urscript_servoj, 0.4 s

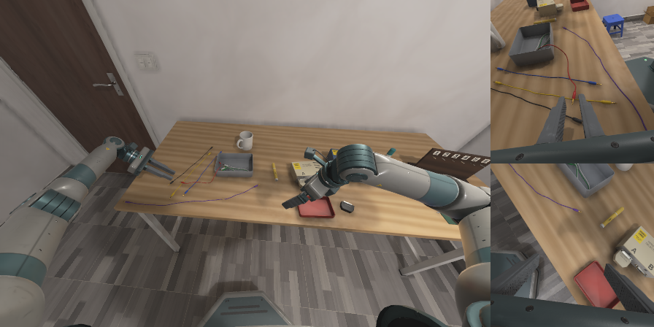R joints 54 56 -57 143 -117 91 36, 471 -212 170, 32 20 -92, 64 -76 6, 128. L joints 55 41 -49 48 -71 91 -99, 678 338 60, -8 -75 -65, -99 11 0, 25. Torso joints 706. Base. Camera 137 -3 673, 70 -3 -71, -4 -100 0
servoj([0.9401, 0.9730, -0.9911, 2.4902, -2.0414, 1.5837, 0.6321]) # right
rq_move(0) # right
servoj([0.9614, 0.7081, -0.8580, 0.8311, -1.2378, 1.5885, -1.7362]) # left
rq_move(204) # left
set_torso([0.706])
set_base([0.000, 0.000, 0.0000])

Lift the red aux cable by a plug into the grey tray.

servoj([0.9304, 0.6529, -0.8830, 0.8418, -1.2632, 1.5562, -1.7613]) # left
set_base([0.000, 0.000, 0.0001])
